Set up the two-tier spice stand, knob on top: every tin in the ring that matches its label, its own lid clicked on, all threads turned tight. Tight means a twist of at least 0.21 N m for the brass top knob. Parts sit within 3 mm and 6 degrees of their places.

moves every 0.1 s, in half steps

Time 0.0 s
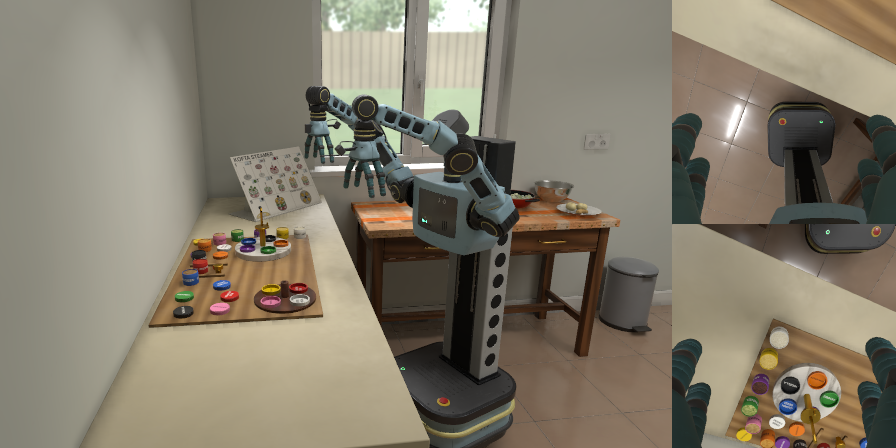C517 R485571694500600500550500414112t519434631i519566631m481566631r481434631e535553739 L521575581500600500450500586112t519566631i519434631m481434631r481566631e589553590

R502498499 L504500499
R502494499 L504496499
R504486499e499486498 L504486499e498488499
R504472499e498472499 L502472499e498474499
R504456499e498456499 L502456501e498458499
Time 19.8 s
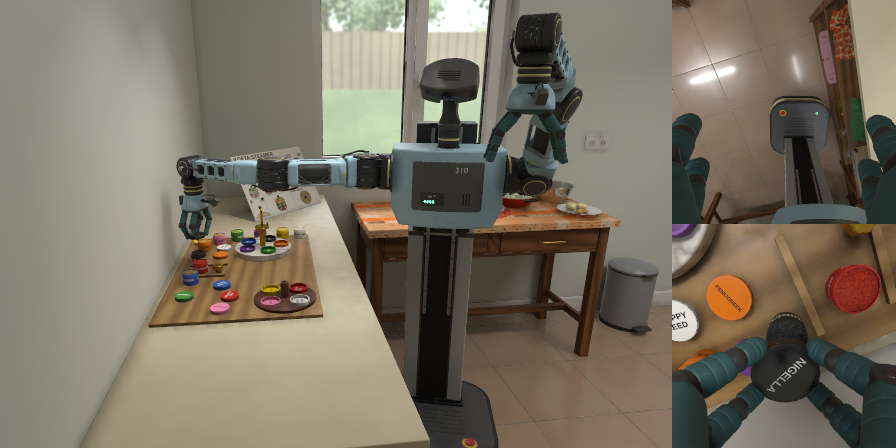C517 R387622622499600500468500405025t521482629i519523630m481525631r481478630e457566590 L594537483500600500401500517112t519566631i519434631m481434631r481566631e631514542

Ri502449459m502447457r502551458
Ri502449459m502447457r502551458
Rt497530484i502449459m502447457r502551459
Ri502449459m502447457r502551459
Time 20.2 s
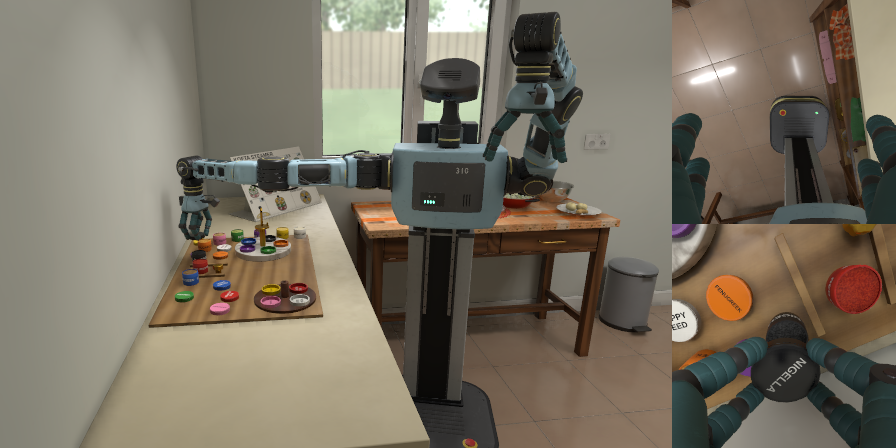C517 R387622623500600500468500405025t521482629i519523630m481525631r481478630e457566591 L593536484500600500401500517112t519566631i519434631m481434631r481566631e631514542

Ri502449459m502447457r502551459
Ri502449459m502447457r502551459
Ri502449459m502447457r502551459
Ri502449459m502447457r502551459
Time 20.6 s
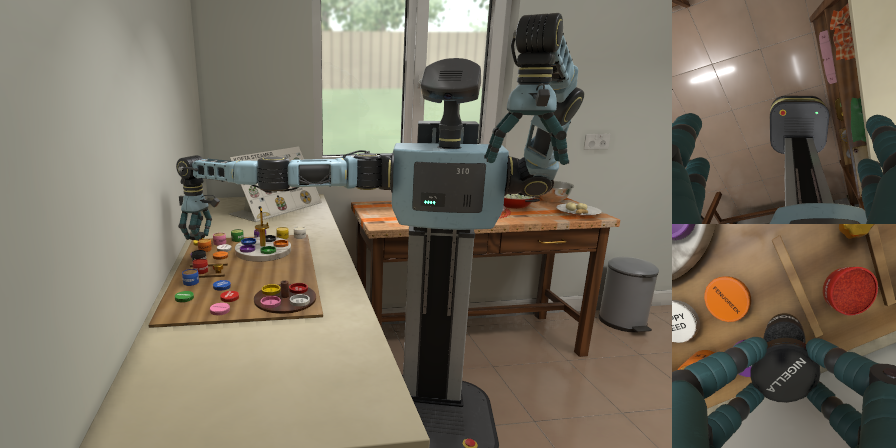C517 R387622622500600500468500405025t521481629i519523630m481525631r481478630e457566590 L593536483500600500401500517112t519566631i519434631m481434631r481566631e631514542

Ri502449459m502447457r502551459
Ri503449459m502447457r503551458
R504504499t496530484i503449459m503447457r503551458
R504514501i503449459m503447457r503551458
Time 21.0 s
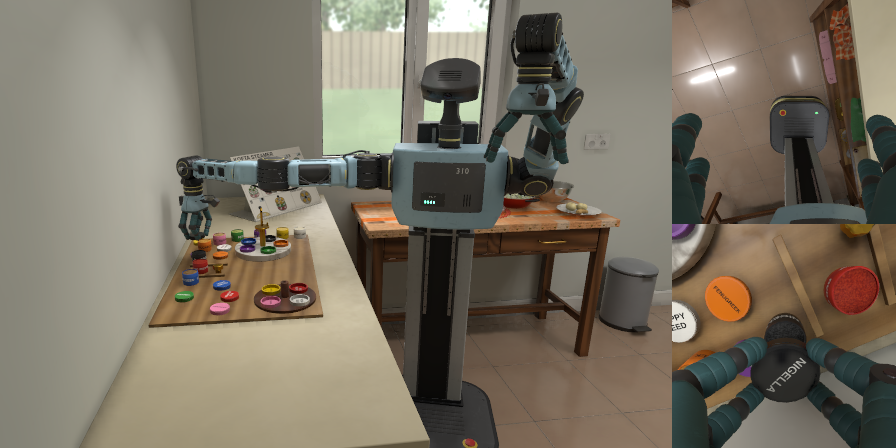C517 R387622622500600500468500405025t520481629i519523630m481525631r481478630e457566590 L593536483500600500401500517112t519566631i519434631m481434631r481566631e631514542

R504530501i503449459m503447457r503551458
R502548501i503449459m503447457r503551459
R502552501i503449458m503447456r503551458
R502548501i503449458m503447456r503551458
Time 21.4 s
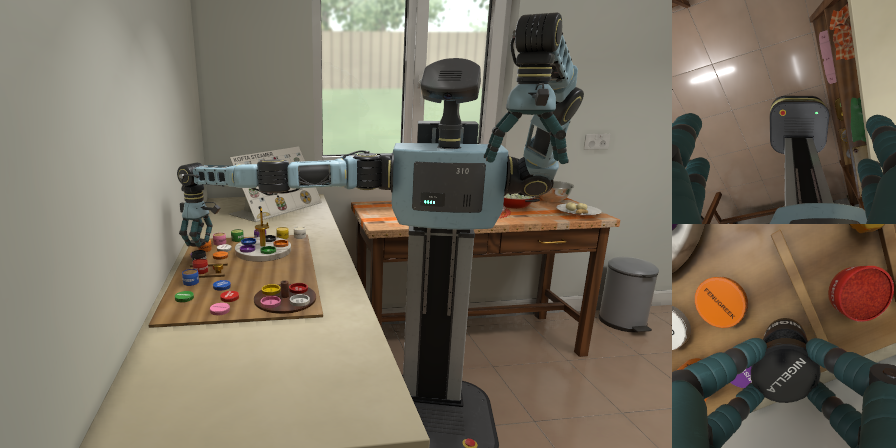C517 R387629622500600500468500405026t520481629i519523630m481525631r481478630e457568591 L593536484500600500401500517112t519566631i519434631m481434631r481566631e631514542

R504536501i503449459m503447457r503551458
R504526501i503449459m503447456r503551458
R503520503i503449459m503447456r503551458
R501516502i503449459m503447456r503551458
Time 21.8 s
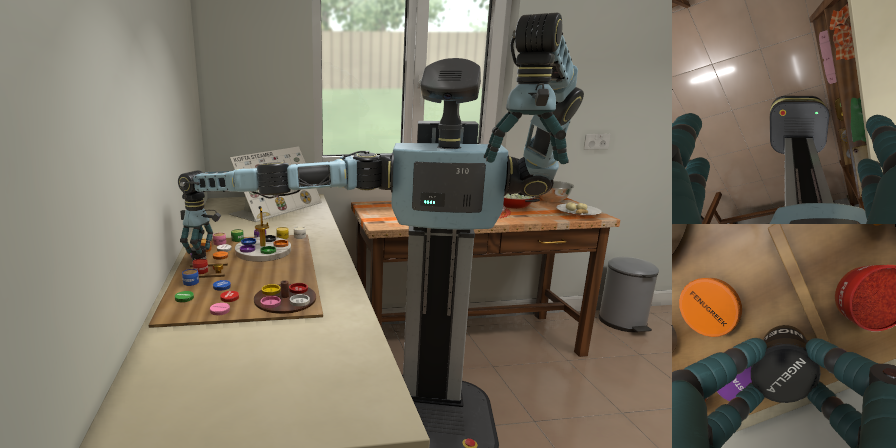C517 R387635622500600500468500405026t520481629i519523630m481525631r481478630e457570591 L593536484500600500401500517112t519566631i519434631m481434631r481566631e631514542

R502518501i503449459m503447456r503551458
R500522500i503449459m503447456r503551458
R500526500i503449459m503447456r503551458
R499528502i503449459m503447456r503551458
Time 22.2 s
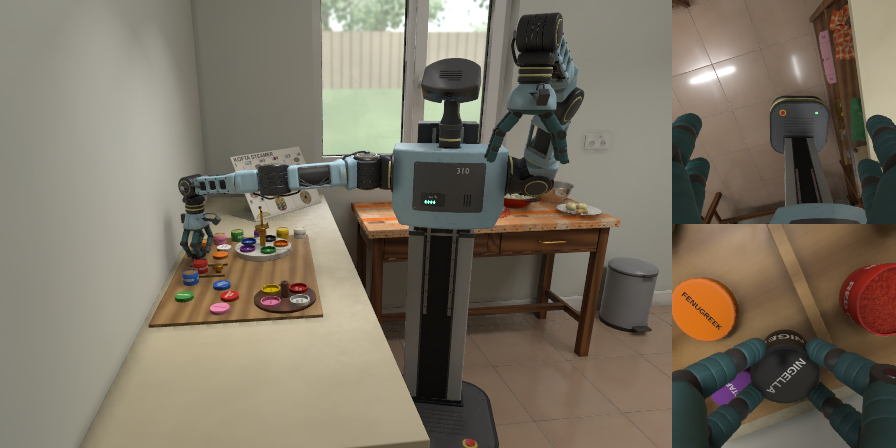C517 R387637622499600500468500405026t520481629i519523630m481525631r481478630e457571592 L594536483500600500401500517112t519566631i519434631m481434631r481566631e631514542

R498530501i503449459m503447456r503551458
Rt499534479i500450460m500447459r500551459
R498528501
hold
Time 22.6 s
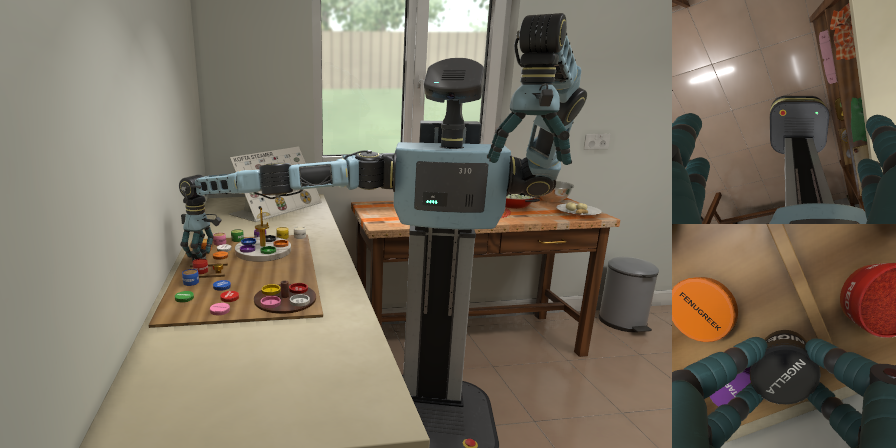C517 R387638622498600500468500405025t521482628i519522630m481524630r481478630e456571594 L595536483500600500401500517112t519566631i519434631m481434631r481566631e631514542

hold
hold
R500510500
R502492501
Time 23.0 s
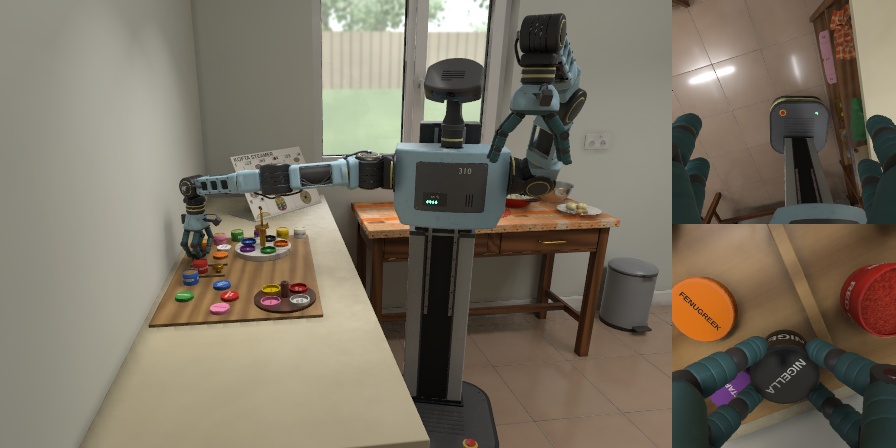C517 R387637622498600500468499405024t521482628i519522630m481524630r481477630e456571594 L594536483500600500401500517112t519566631i519434631m481434631r481566631e631514542

R502470501
R505444504501498496500
R519404512501490498500
R538372528500478500500
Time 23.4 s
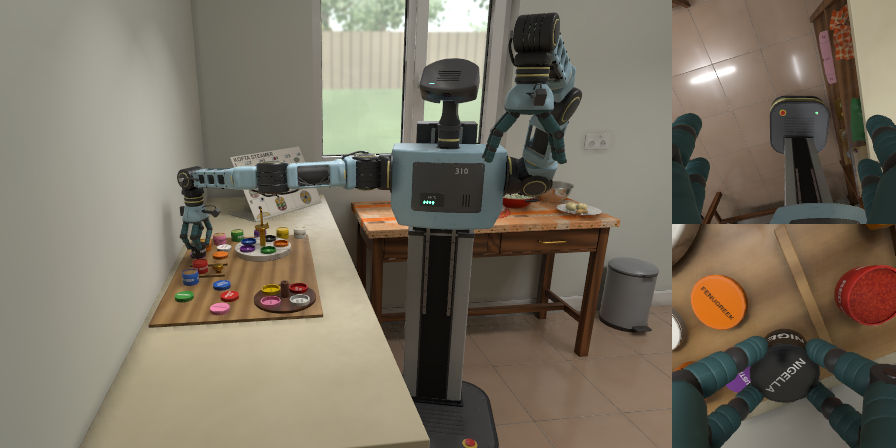C517 R388628623500600500471500404024t521482628i519523630m481524631r481477630e457568591 L593536484500600500401500517112t519566631i519434631m481434631r481566631e631514542

R567352555500454500500
R593350583500432500500
R613364606500412500500e507472483
R628388620500400500500
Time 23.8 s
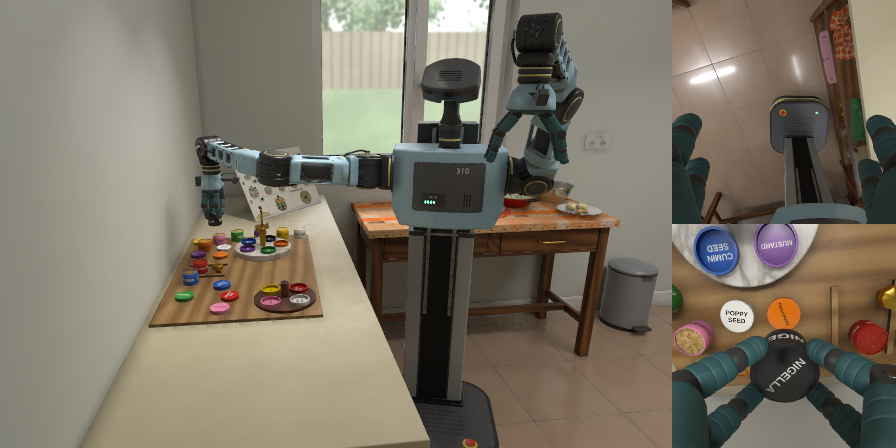C517 R402606636499600500508500400024t521482628i519523630m481524631r481477630e458561585 L593536484500600500401500517112t519566631i519434631m481434631r481566631e631514542

R634426626500394500500
R638462627501390498500
R641494626501390498500
R641522618501392498500
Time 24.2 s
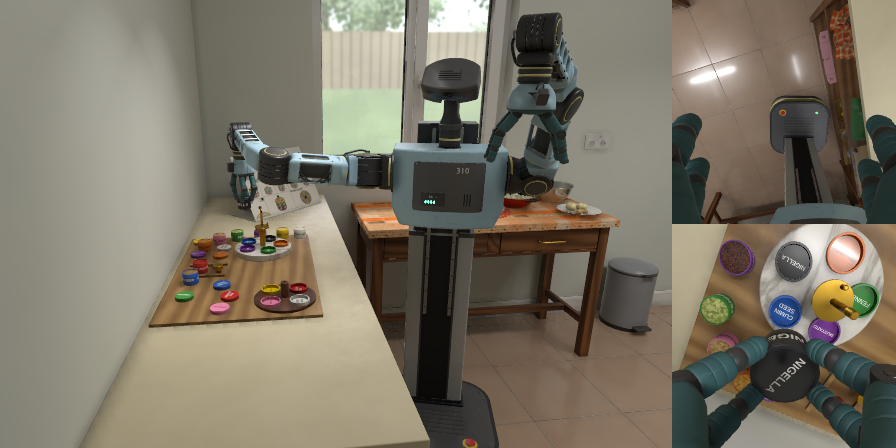C517 R424600656499600500563500422024t521482628i519522630m481524631r481477630e458560589 L593536484500600500401500517112t519566631i519434631m481434631r481566631e631514542

R624558582501406498500
R600588541501422498500
R566594509502446499500
R537582494502468499500
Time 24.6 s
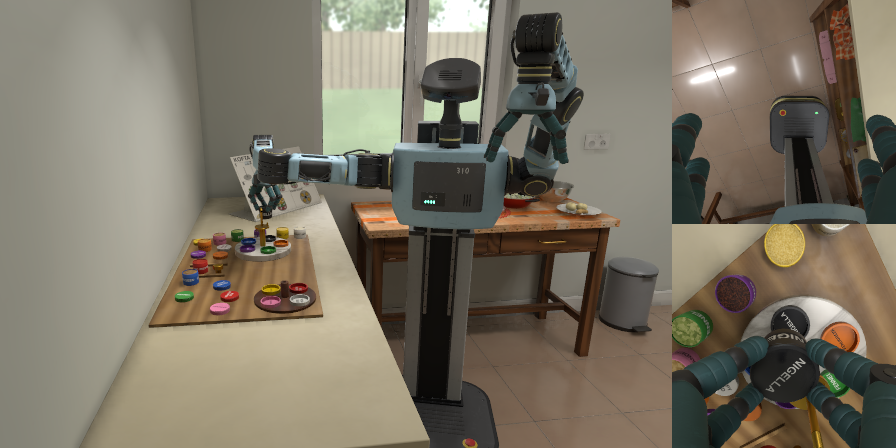C517 R438612663499600499589501454024t521482628i519522630m481524631r481477630e457561590 L593536484500600500401500517112t519566631i519434631m481434631r481566631e631514542

R516552494
R507526498501494498500
hold
hold
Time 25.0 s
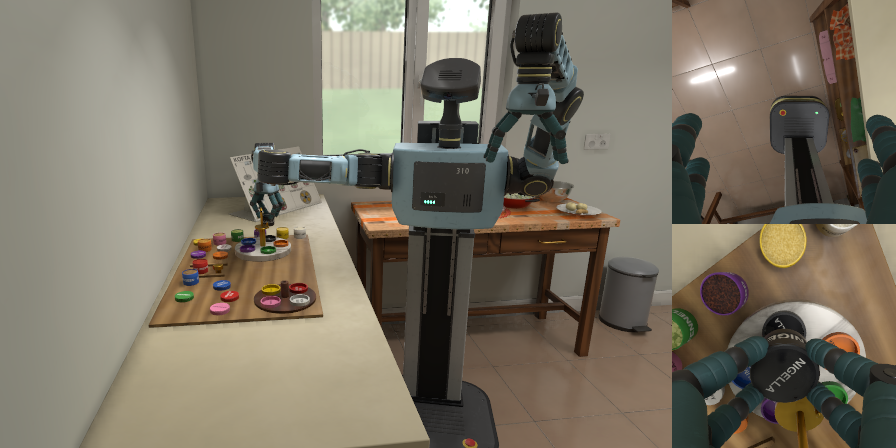C517 R439617663500600500591500458024t521482628i519522630m481524631r481477630e457561589 L593536484500600500401500517112t519566631i519434631m481434631r481566631e631514542

hold
hold
R502510501
R501520502
R501538502
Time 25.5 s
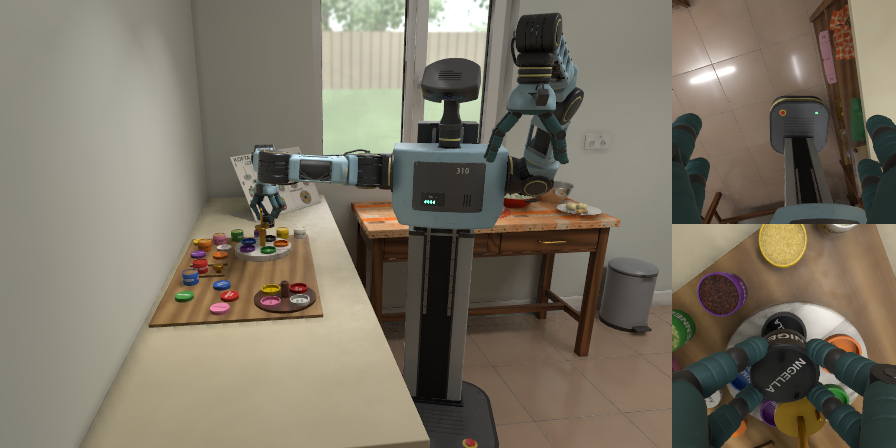C517 R439619663500600500591500458024t521482628i519522630m481524631r481477630e457561589 L593536484500600500401500517112t519566631i519434631m481434631r481566631e631514542

R501548504
R501548502t497532481
R503540503
R504530501
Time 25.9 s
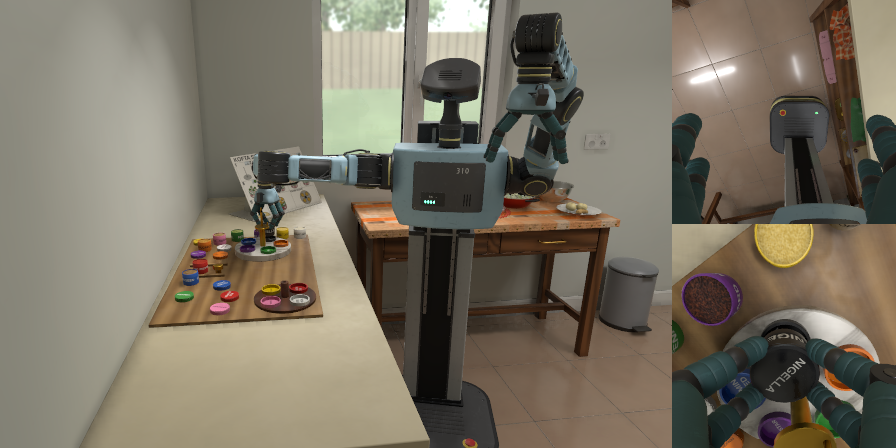C517 R439627663500600500591500458024t521482628i519522630m481524631r481477630e457561590 L593536484500600500401500517112t519566631i519434631m481434631r481566631e631514542

R504522501
R502518501
R502516501
R501514502
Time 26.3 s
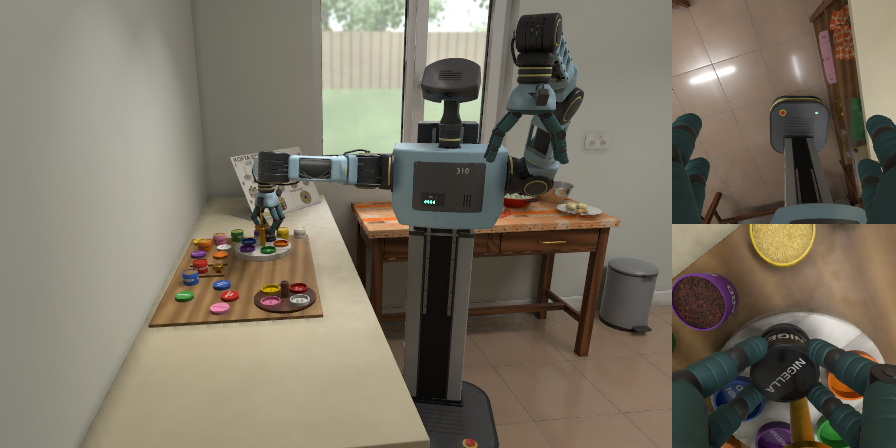C517 R439630663500600500591500458024t521482628i519522630m481524631r481477630e457561590 L593536484500600500401500517112t519566631i519434631m481434631r481566631e631514542

R501512502
hold
hold
hold
Rt497525487i500458474m500456473r500543473
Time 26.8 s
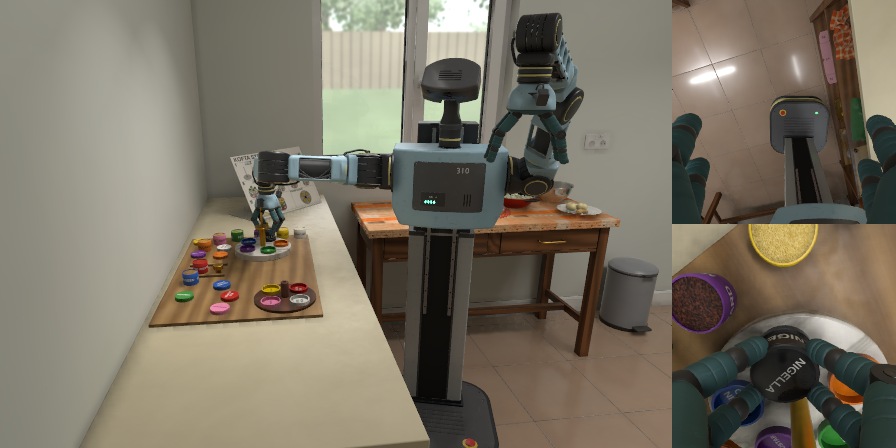C517 R439632663500600500591500458024t521482628i519522630m481524631r481477630e457561591 L593536484500600500401500517112t519566631i519434631m481434631r481566631e631514542

Rt499509497i500483495m500483495r500517495
Rt500499500i500501500m500501500r500499500
Rt500497500i500503500m500503500r500497500
Rt500496500i500504500m500505500r500496500
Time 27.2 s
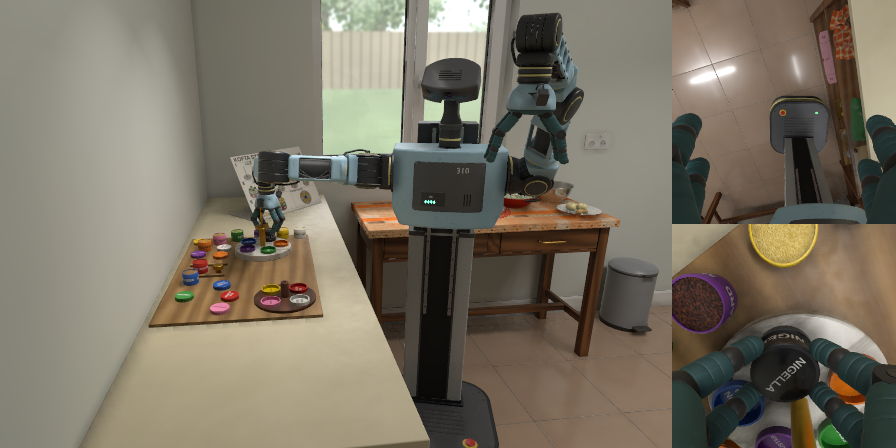C517 R439632663500600500591500458031t522478629i519526630m481527631r481474631e457561591 L593536484500600500401500517112t519566631i519434631m481434631r481566631e631514542

Rt499489501i500509500m500509500r500491500
Rt498487502i500510500m500509500r500490500
Rt497489502i500506500m500504500r500492500
Rt498496501r500497500
